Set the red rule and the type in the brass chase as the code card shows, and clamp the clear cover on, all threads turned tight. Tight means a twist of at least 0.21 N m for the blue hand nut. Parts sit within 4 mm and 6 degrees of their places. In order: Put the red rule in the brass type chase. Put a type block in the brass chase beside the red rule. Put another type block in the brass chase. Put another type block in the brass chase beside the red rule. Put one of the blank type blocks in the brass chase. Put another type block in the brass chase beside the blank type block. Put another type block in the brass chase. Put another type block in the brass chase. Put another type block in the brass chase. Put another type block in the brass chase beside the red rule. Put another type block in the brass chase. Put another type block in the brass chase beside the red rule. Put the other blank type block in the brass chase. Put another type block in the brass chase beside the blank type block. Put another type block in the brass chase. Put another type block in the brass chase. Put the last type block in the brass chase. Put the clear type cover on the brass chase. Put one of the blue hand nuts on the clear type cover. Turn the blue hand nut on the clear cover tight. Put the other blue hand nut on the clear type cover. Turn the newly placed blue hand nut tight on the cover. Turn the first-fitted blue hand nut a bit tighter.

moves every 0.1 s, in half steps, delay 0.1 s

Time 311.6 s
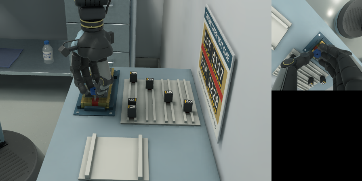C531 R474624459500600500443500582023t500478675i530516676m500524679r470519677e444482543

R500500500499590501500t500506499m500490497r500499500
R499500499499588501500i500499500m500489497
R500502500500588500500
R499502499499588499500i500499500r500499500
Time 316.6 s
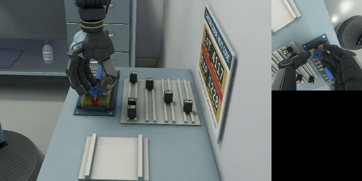C531 R474625460500600500414500552034t500470676i530527678m500527678r470528678e443479540

R501500499t500505500i500495500m500494500r500490500
R503500497500502500500t500505500i500494500m500500499r500495500
R503500497500502500500t500502500i500499500m500497499r500501500
R501500499500504500500t500512496i500494498m500490497r500497499
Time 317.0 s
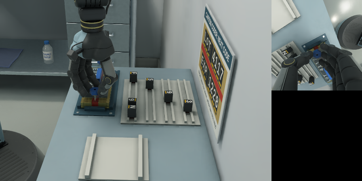C531 R474625460500600500415500553023t500477676i530519678m500523679r470517678e443480541

R500500500500506500500t500521491i500490496m500483495r500491496
R500500500500512500500t500528486i500486494m500479493r500486495
R500500500500528500500t500526487
R499500501500542500500m500477492
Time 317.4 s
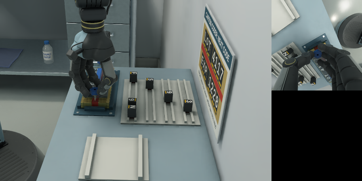C531 R475625459500600500418500557020t500481675i530509675m500524679r470511675e444480541

R499500501500546500500t500522489i500498500m500475492
R497498500499542499500t500520491i500500501m500476493r500500501
R497498500499538499500t500519492i500501502m500477493r500501501
R499500501499538499500t500518492i500502501m500478493r500502501
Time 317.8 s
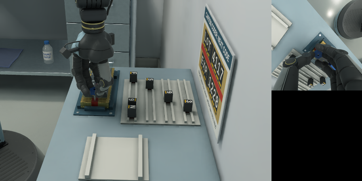C531 R474625459500600500438499578020t500482675i530504673m500525679r470505673e445483544

R500500500500538500500t500516493i500502501m500481494r500502501
R500500500500538500500t500514494i500503501m500482495r500503501
R500500500499538499500t500513495i500503501m500483495r500503501
R499500501499538499500t500512495r500503501
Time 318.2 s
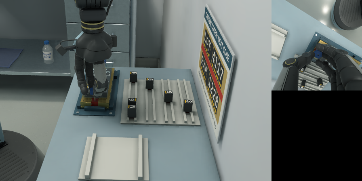C531 R474625459499600501461499592020t500482675i530506674m500525679r470507674e446486546

R499500501499538499500m500481494
R499500499500538500500
R497500500500538500500
R499500499499536499500
